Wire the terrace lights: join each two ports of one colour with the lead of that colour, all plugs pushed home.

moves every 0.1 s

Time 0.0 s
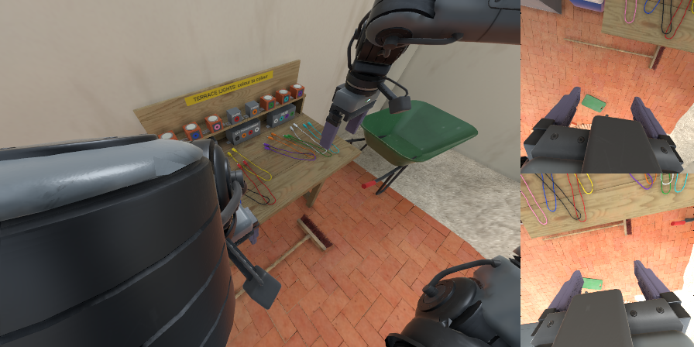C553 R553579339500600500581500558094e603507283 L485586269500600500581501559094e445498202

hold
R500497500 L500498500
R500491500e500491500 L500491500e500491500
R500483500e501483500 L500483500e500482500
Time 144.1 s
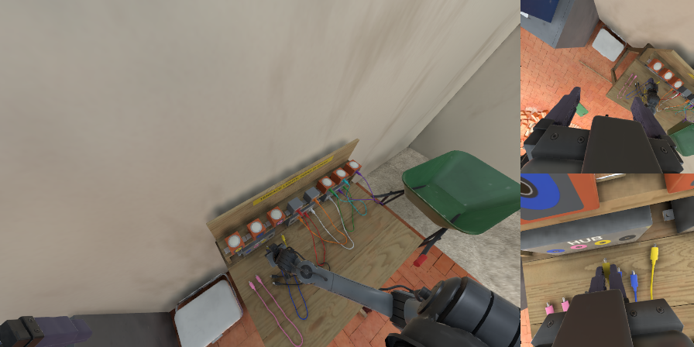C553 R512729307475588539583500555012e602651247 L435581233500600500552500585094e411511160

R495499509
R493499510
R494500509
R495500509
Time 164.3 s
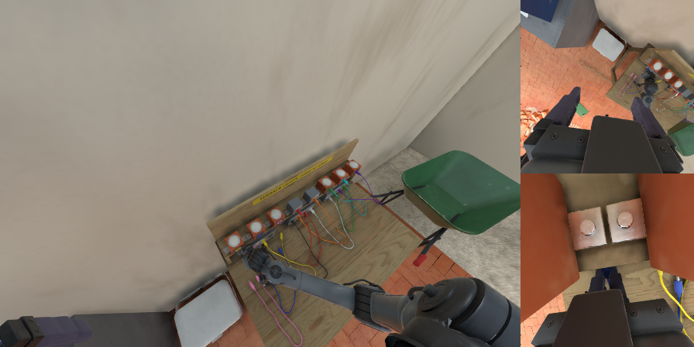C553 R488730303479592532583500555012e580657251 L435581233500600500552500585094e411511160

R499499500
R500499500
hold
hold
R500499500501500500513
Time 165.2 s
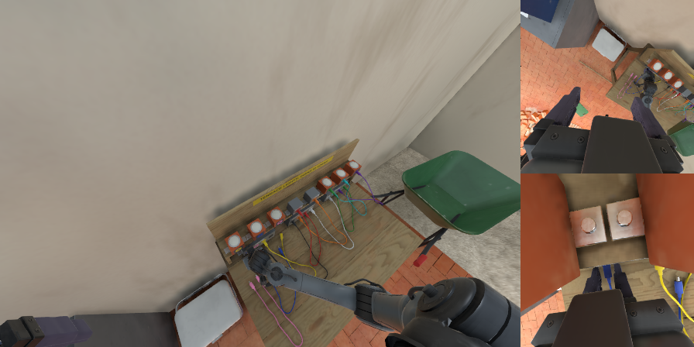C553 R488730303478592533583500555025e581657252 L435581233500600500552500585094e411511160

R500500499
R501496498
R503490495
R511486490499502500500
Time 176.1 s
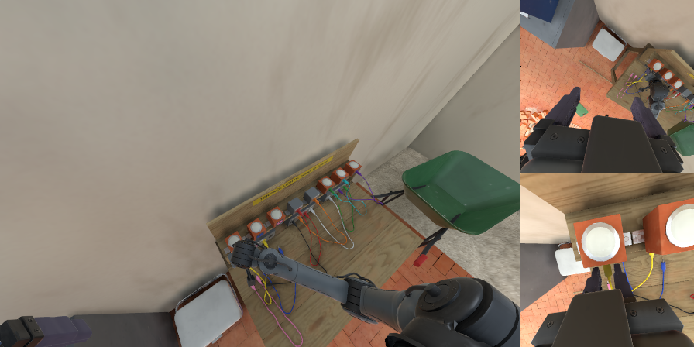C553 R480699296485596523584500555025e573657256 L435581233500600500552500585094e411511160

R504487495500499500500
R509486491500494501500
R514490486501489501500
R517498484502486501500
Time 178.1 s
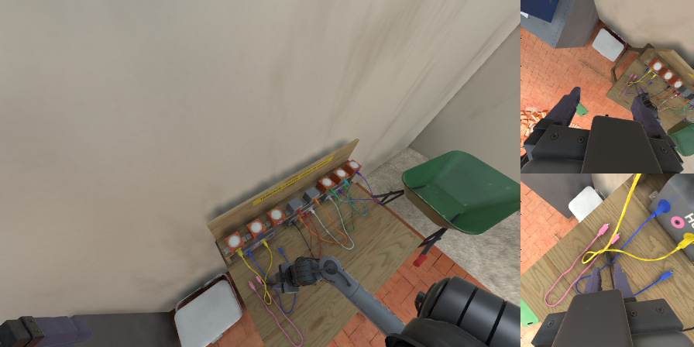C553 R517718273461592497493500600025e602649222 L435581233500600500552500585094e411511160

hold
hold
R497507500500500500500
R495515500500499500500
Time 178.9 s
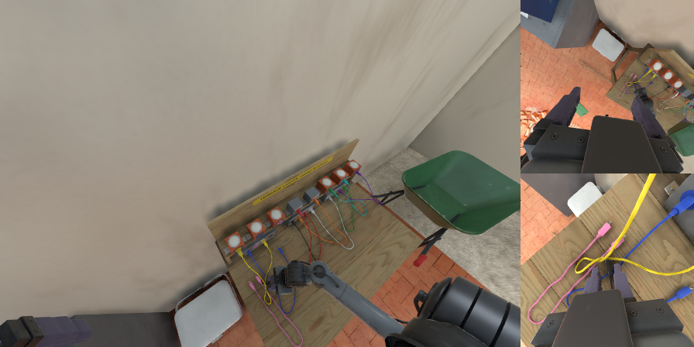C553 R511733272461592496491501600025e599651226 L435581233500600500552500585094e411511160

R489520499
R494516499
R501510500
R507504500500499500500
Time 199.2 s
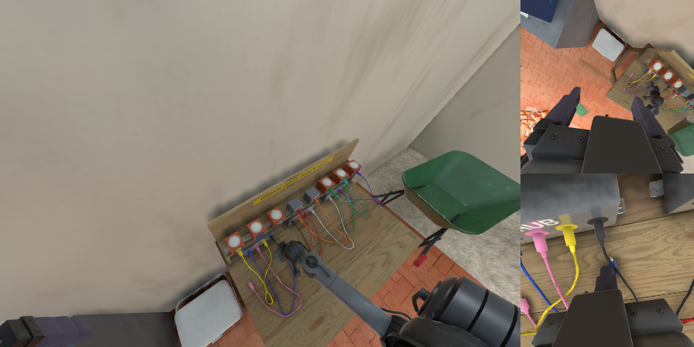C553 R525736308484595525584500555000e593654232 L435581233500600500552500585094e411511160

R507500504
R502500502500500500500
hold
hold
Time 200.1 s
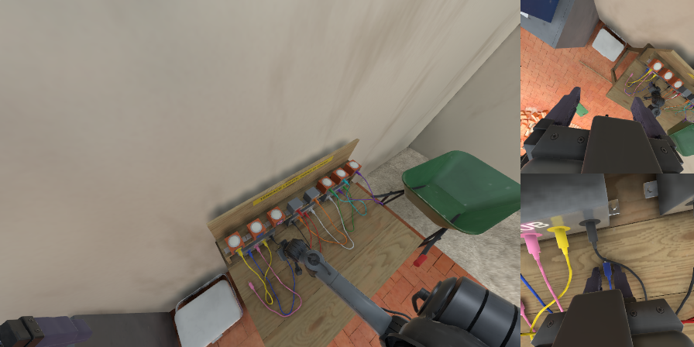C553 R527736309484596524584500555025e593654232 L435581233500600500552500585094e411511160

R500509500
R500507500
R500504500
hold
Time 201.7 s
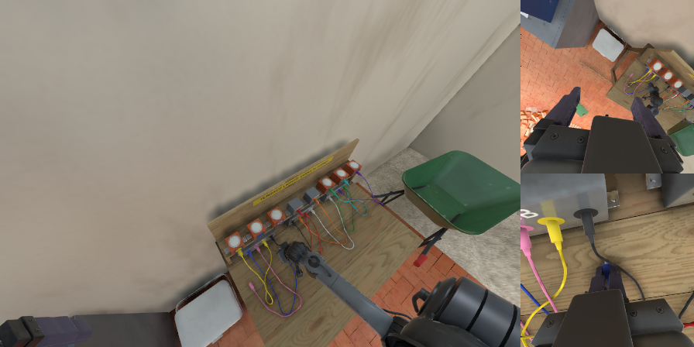C553 R529739307484596525584500555012e594654230 L435581233500600500552500585094e411511160

R498471487
R490463490
R485459493
R480458497
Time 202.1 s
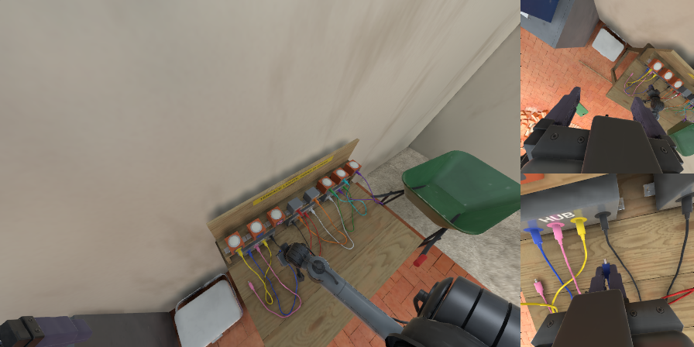C553 R525723302484596525584500555012e597652226 L435581233500600500552500585094e411511160

R476460499
R473461501
R473463501
R475469505
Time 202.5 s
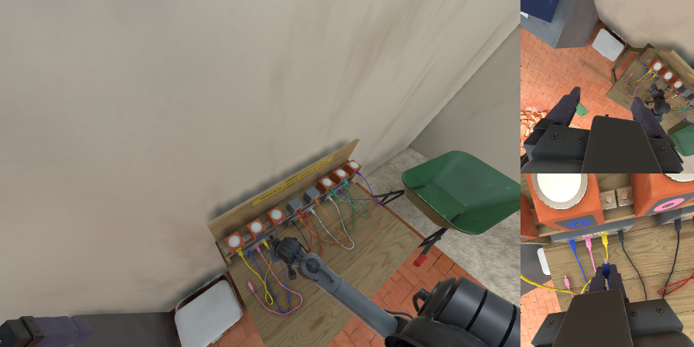C553 R514706302484596525584500555012e594654232 L435581233500600500552500585094e411511160

R478477510
R482488512
R489497511
R495500506
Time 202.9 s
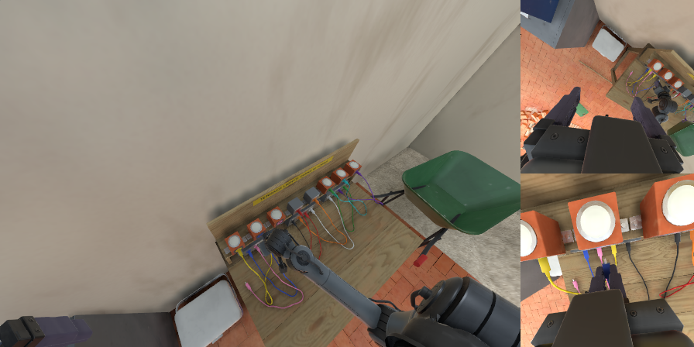C553 R506699306484596524584500555012e587656238 L435581233500600500552500585094e411511160

R499500502
hold
hold
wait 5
R498501504
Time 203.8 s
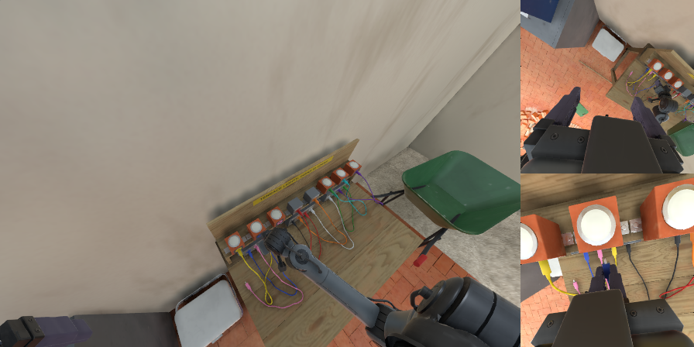C553 R506699307484596524584500555012e587656238 L435581233500600500552500585094e411511160

R495501508
R493500509
R494499508
R495499508
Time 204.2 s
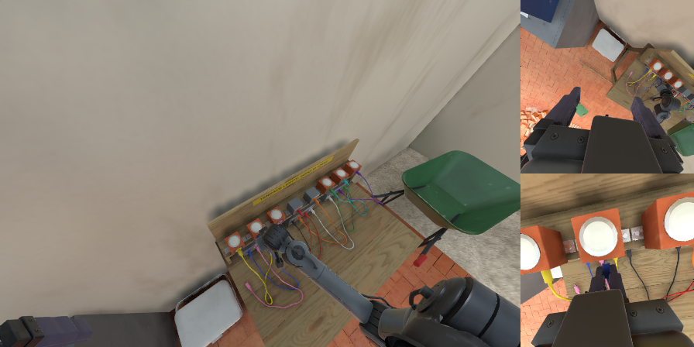C553 R504700310484596524584500555012e583657240 L435581233500600500552500585094e411511160

R494498509
R492498512
R490497516
R490497517
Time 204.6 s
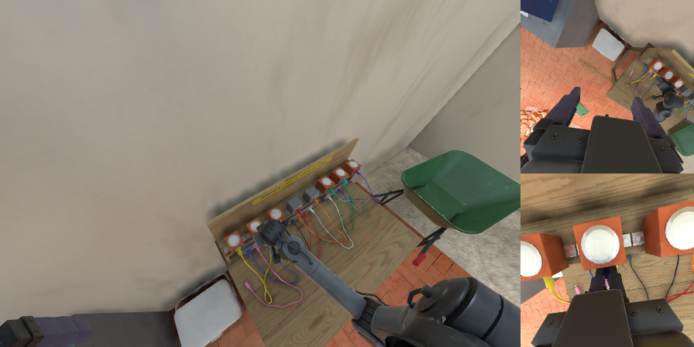C553 R502699313486596522584500555012e578658242 L435581233500600500552500585094e411511160

R490496517
R489496517
R490496516
R494497510
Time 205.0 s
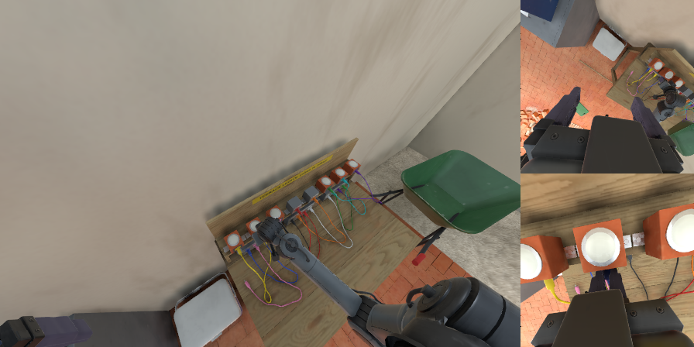C553 R502699313487597521584500555012e576658243 L435581233500600500552500585094e411511161

R497498505
R499499502
R501499499
hold
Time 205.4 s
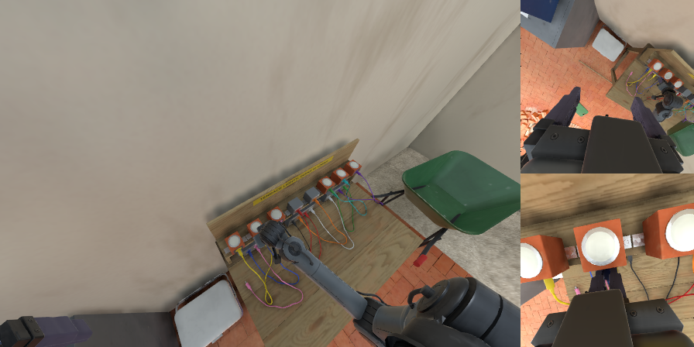C553 R502700313484596524584500555012e580658242 L435581233500600500552500585094e411511160

R501499499
hold
hold
R501499499500500500513
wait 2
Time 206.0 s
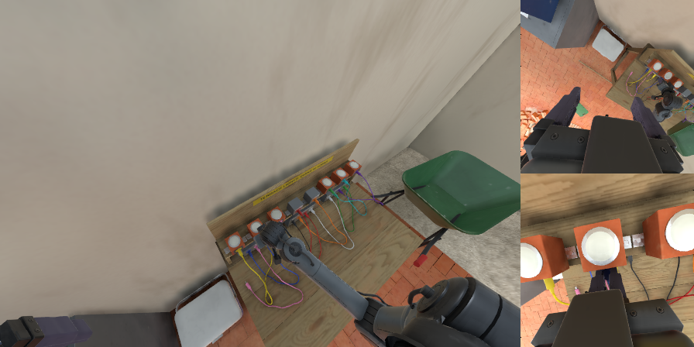C553 R502700313484596524584500555013e581658242 L435581233500600500552500585094e411511160

hold
hold
hold
R501496498
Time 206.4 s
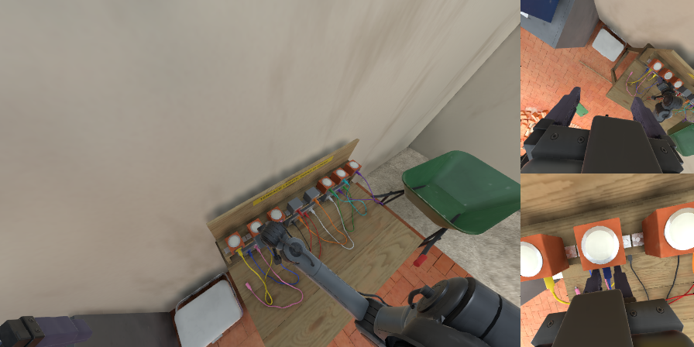C553 R503699312484596524584500555025e581657241 L435581233500600500552500585094e411511160

R503488495
R508488485500499500500
R514495471501498501500
R519506460501498501500
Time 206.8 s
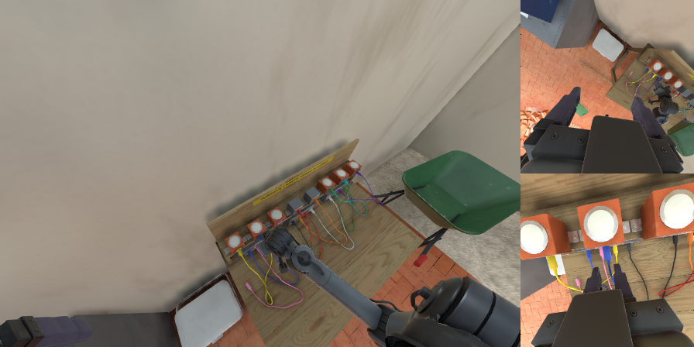C553 R507696303483595525583500556025e587656238 L435581233500600500552500585094e411511160

R521515457501498501500
R519519456502497501500
R518520455502497501500
R516518458501497502500
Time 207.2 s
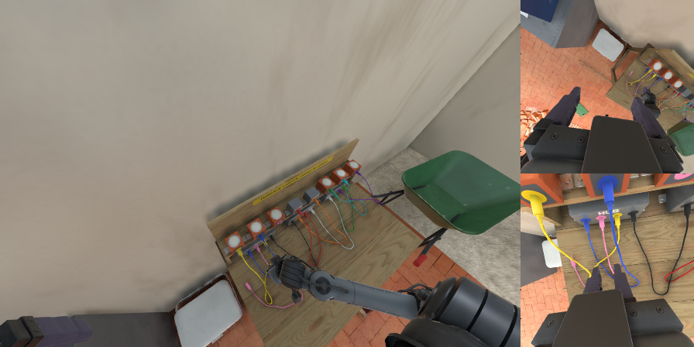C553 R516704283481594527580500559025e612646247 L435581233500600500552500585094e411511160

R510516461501497502500e518479555
R505516462501498501500e498490547
R492516464501498501500e475508527
R475515464501497501500e455523514
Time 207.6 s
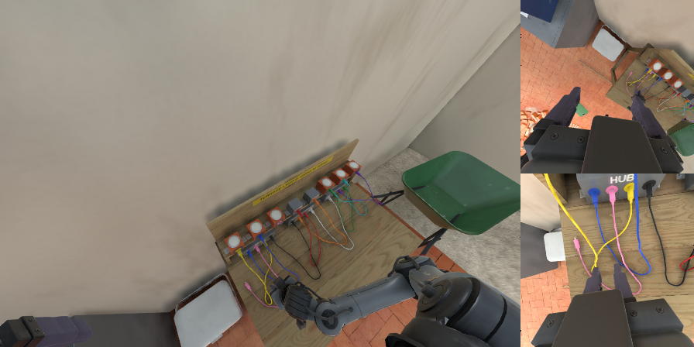C553 R515711267477593528578501562025e612642267 L435581233500600500552500585094e411511160

R460515474501496501500e451526502
R452515491502496501500e458522490
R454516507502497501500
R460517517501498501500
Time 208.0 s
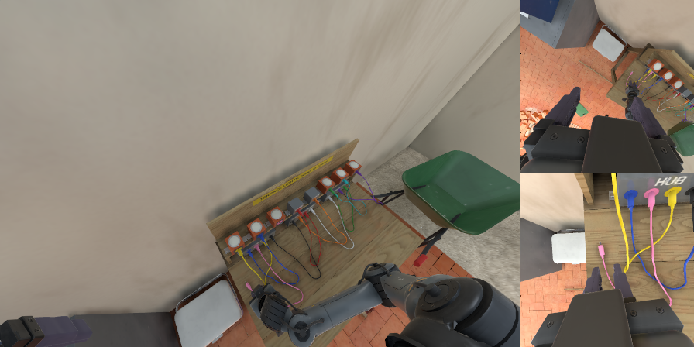C553 R495718265474592530575500566025e594652264 L435581233500600500552500585094e411511160

R473515518500498501500
R483510514
R492505508
R497501503
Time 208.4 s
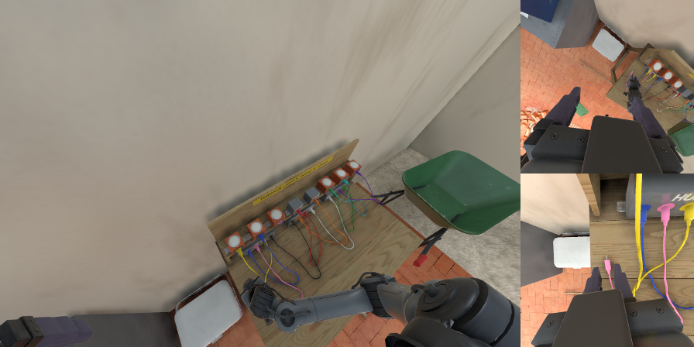C553 R488722270473592529574500567025e589654258 L435581233500600500552500585094e411511160

hold
hold
R500506500
R499513500
R499521500500501500500
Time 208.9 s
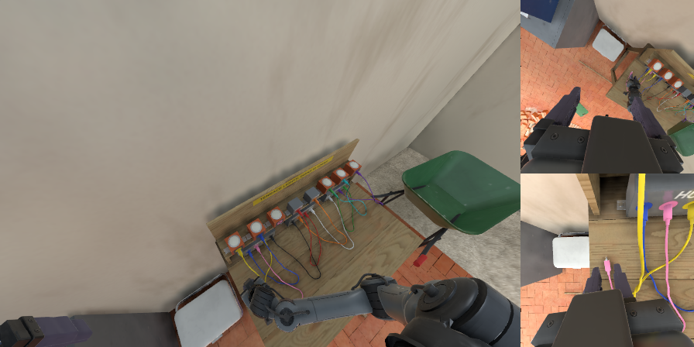C553 R488725271473592529574500567025e589655256 L435581233500600500552500585094e411511160

R499527500500502500500
R499527499
R499523499
R500517500
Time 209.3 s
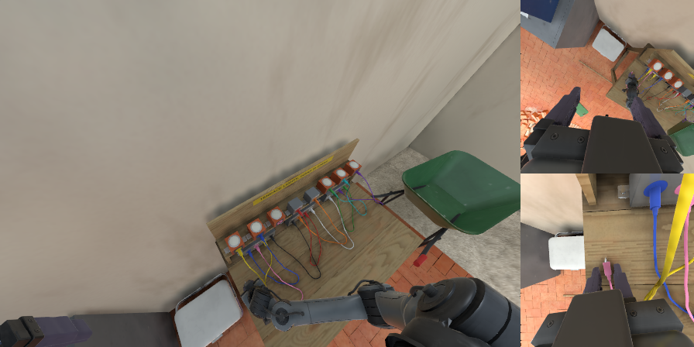C553 R487735270474592530575500566025e586656252 L435581233500600500552500585094e411511160

R501512500
R500506500
R500502500
hold
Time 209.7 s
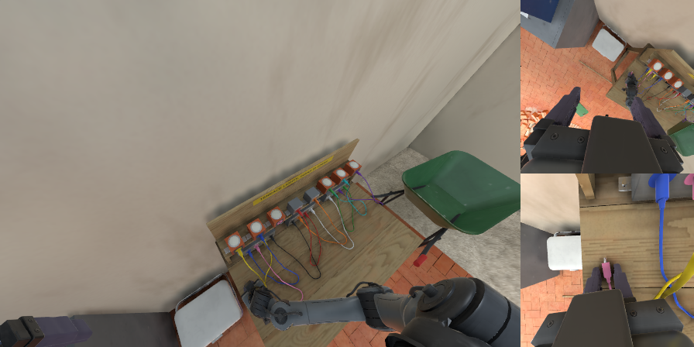C553 R487739270474592530575500566025e585656251 L435581233500600500552500585094e411511160

R501500500500500500475
hold
R500500500
hold
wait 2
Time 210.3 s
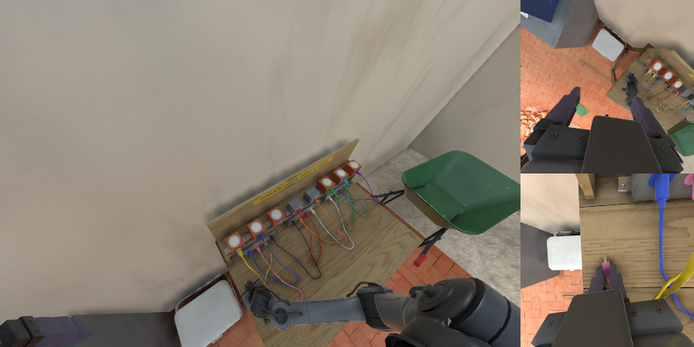C553 R487739270474592529575500566013e585656251 L435581233500600500552500585094e411511160

hold
hold
R500491500
R501481501
R507469502
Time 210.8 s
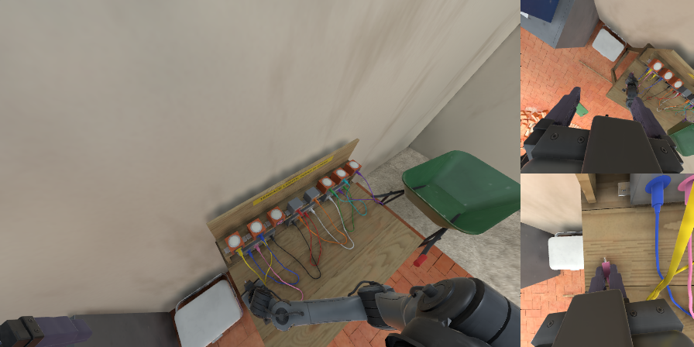C553 R487735271474592530575500566012e586656252 L435581233500600500552500585094e411511160

R513460502500501500500e519493518
R522457503500502500500
R530459506500503500500
R538466510500503499500
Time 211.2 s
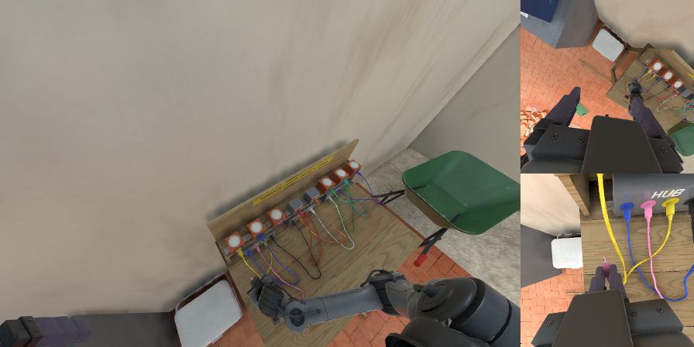C553 R497717272474592530577501564012e597651260 L435581233500600500552500585094e411511160

R542475517501503499500
R544486524500503500500
R544495527500502500500
R545499528500502500500e541477469
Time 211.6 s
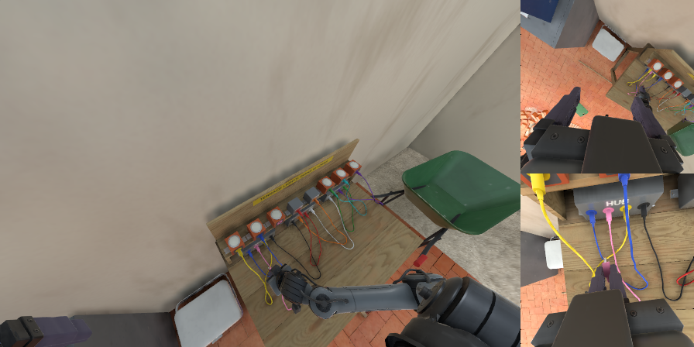C553 R516710281476592531579500561012e616642256 L435581233500600500552500585094e411511160

R542498533501503500500
R535494539500503500500
R526488543500503500500
R516483547500503500500e483514481
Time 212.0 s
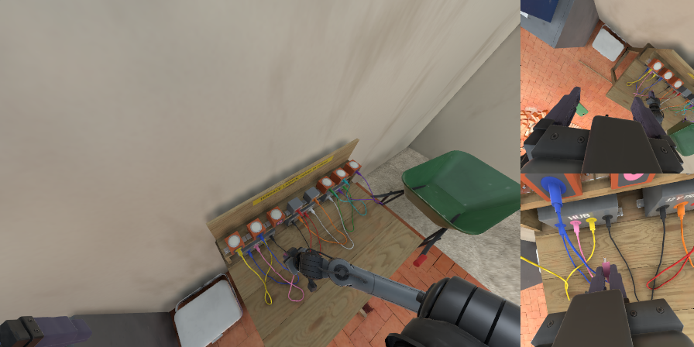C553 R531707297477592532582501558012e624638243 L435581233500600500552500585094e411511160

R507480548500502499500
R499483544500502499500
R494487538
R492493529
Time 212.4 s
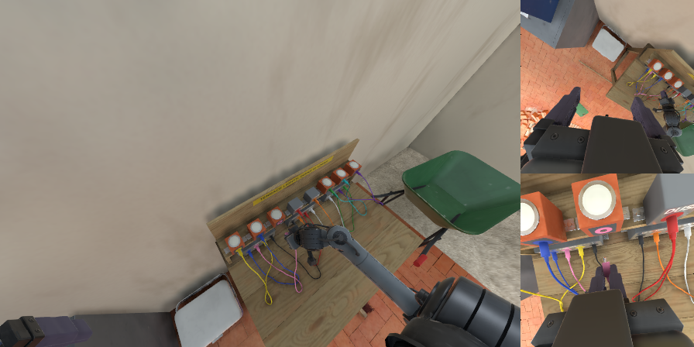C553 R532700317478592533584500555012e607649243 L435581233500600500552500585094e411511160

R492498519
R495500509
hold
hold
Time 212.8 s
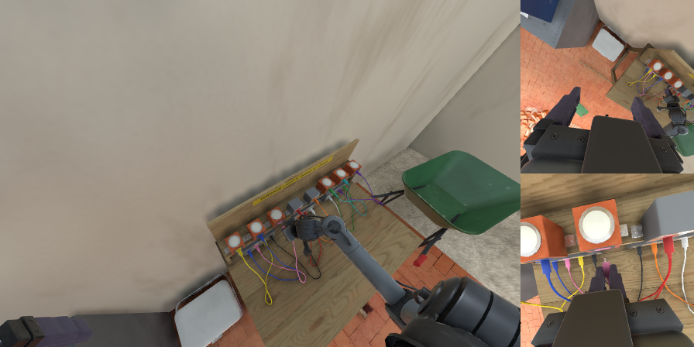C553 R530699322478592533584500555012e602651247 L435581233500600500552500585094e411511160

hold
hold
R497501504
R494501507
R493499509
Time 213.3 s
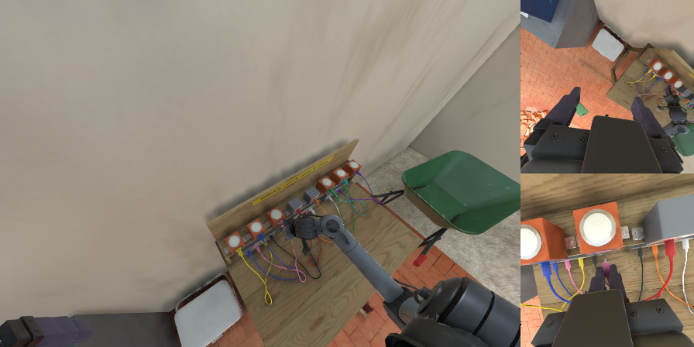C553 R528699324478592533583500555012e601652248 L435581233500600500552500585094e411511160

R494499509
R495499509
R494498509
R492498511
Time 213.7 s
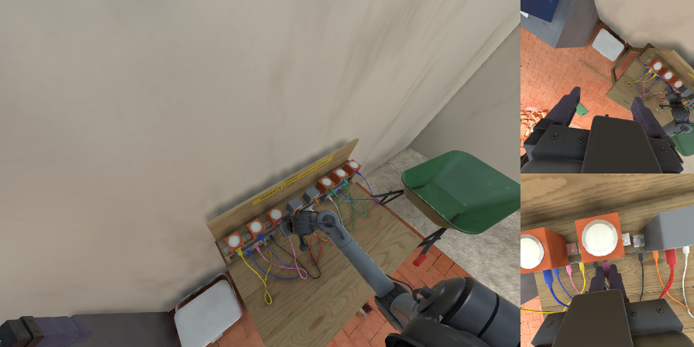C553 R527699326479592533583500555012e596653251 L435581233500600500552500585094e411511160

R490497514e493501513
R490496514
R490496515
hold
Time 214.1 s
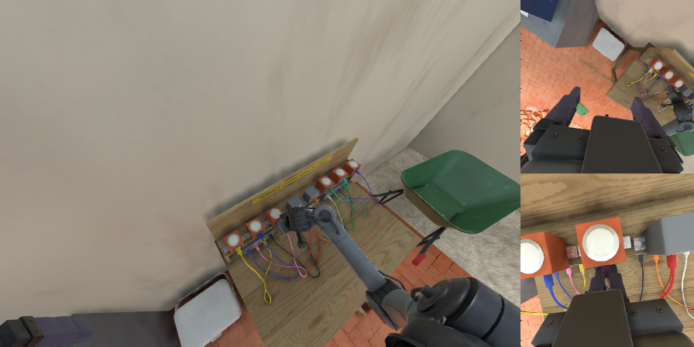C553 R525699328480593531583499555013e591654254 L435581233500600500552500585094e411511161

R492495513
R494496509503501503500
R497498504
R499498502
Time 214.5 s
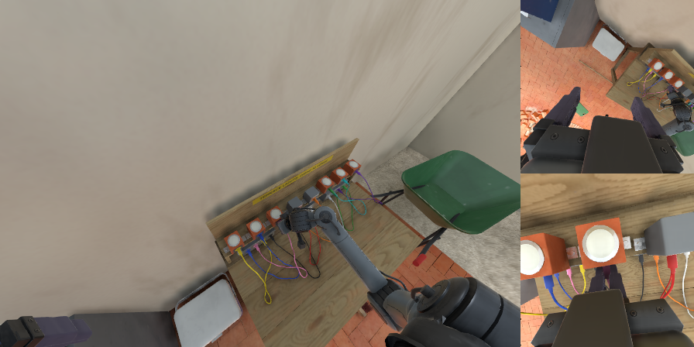C553 R526699328480593532584500555012e594654253 L435581233500600500552500585094e411511160

R500499500
R500499499
hold
hold
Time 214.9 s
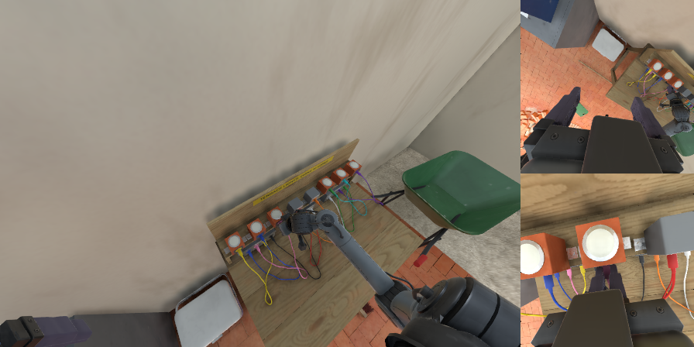C553 R526699327479592533584500555012e597653252 L435581233500600500552500585094e411511160

R500499499500500500513
hold
hold
hold
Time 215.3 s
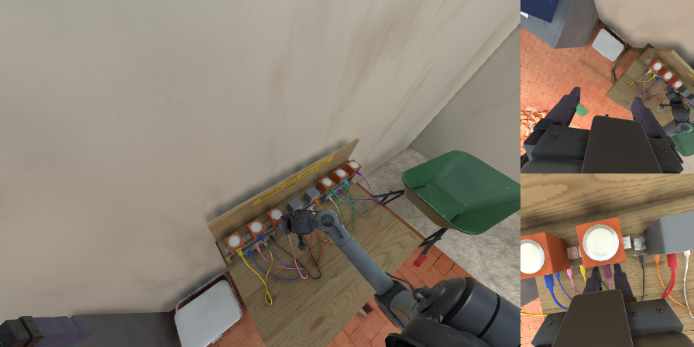C553 R526699327479592533584500555025e597653252 L435581233500600500552500585094e411511160

hold
hold
R501496499
R503490496
R503488493
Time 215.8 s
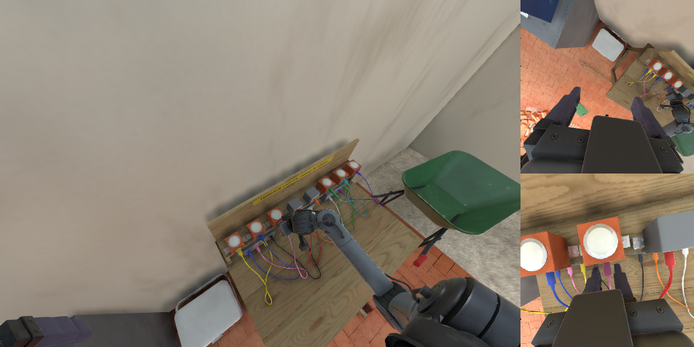C553 R526697326478592533584500555025e595654250 L435581233500600500552500585094e411511160

R503491491
R504494492
R504495492499500500500e489503496
R503494491e489503499
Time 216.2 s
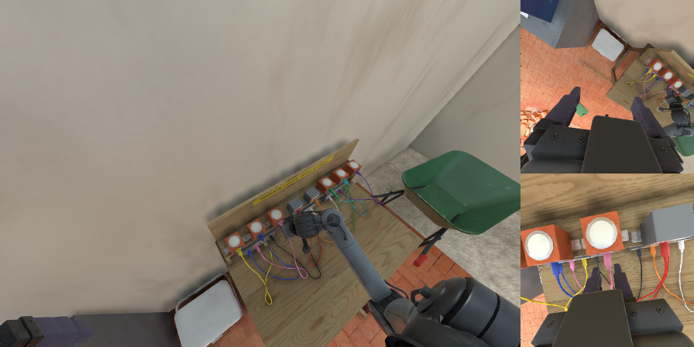C553 R528694323478592533584500555025e591655247 L435581233500600500552500585094e411511160

R500491495501500500500e515493518
R501491495e547477545
R509494485498500498500e558466553
R513494467496500498500e553458549
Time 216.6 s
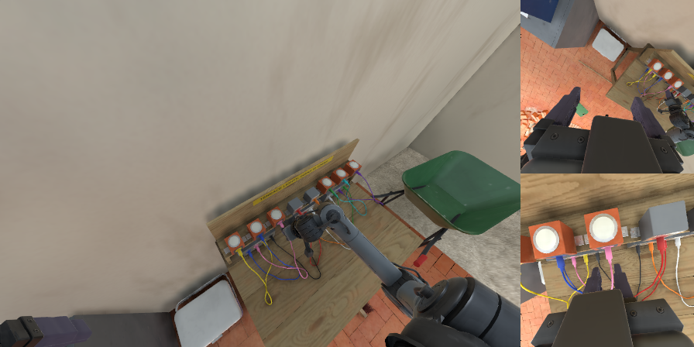C553 R529690318479592533584499555025e606647261 L435581233500600500552500585094e411511160

R513491455496500498500e546453549
R515490453496499498500e534452550
R515490457496499498540e520454549
R513492460496500498540e507458546
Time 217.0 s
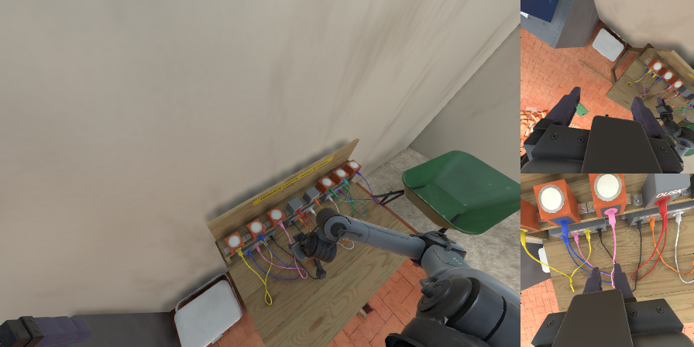C553 R535686299482594528583499555025e621627282 L435581233500600500552500585094e411511160

R511493466496500499540e498463541
R508495476497500499540e493473533
R506497484498500499540e492482523
R503498492499500499540e495490512
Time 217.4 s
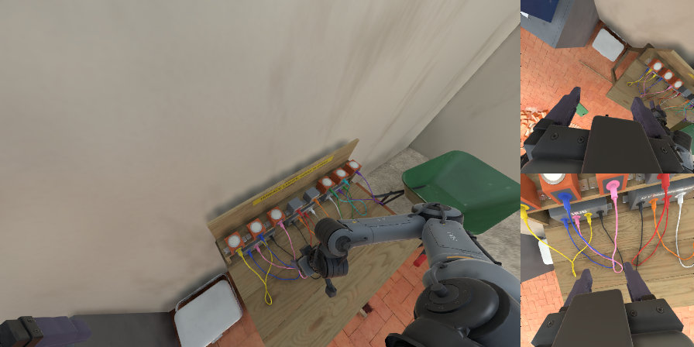C553 R539683288483595525584500555066e619615296 L435581233500600500552500585094e411511160

R501499498499500500528e498496503
R500500500
R500501500500500500500
hold
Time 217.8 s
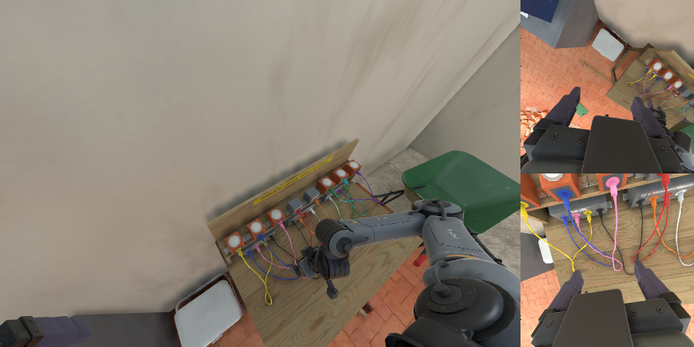C553 R540683287484596525584500555094e619614297 L435581233500600500552500585094e411511160

hold
hold
hold
hold
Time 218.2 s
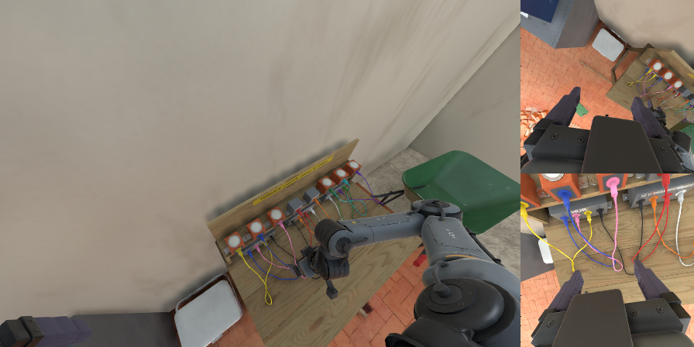C553 R539683287484596525584500555094e619614297 L435581233500600500552500585094e411511160

hold
hold
hold
hold
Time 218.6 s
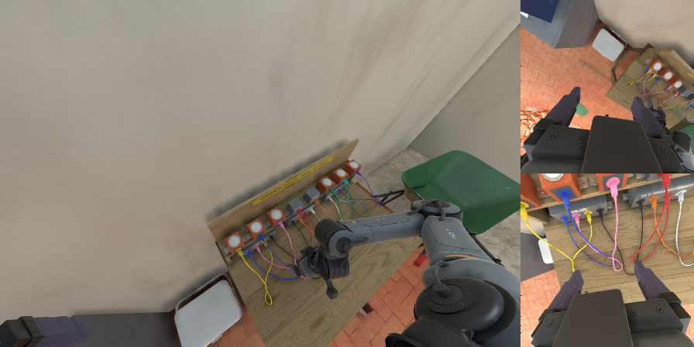C553 R539683287484596525584500555094e619614297 L435581233500600500552500585094e411511160

done
